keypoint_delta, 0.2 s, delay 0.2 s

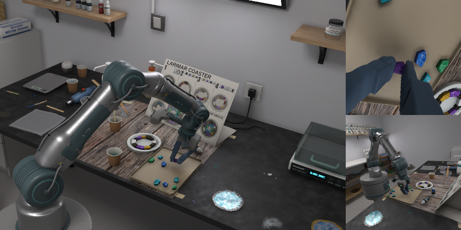R 60 995 1418, -29 95 8, -90 -30 32, 14. Base. Camera 1034, 3 49 87, 100 -5 0

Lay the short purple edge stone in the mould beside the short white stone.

R462498528514499528545502554 B500500500
